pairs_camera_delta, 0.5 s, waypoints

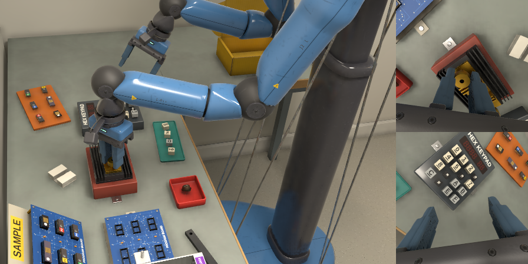R -181 -182 1409, -51 73 47, -85 -51 -12, 81. L -210 68 1175, -7 78 62, -86 -37 36, 24. Base. Camera 895, 8 -78 -62

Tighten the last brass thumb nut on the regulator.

L: position x=+0 y=+0 z=+0 rotation rx=-2.9 ry=+30.1 rz=+23.9 grip=-12 | base forward=+0 left=+0 turn_left=+0.0
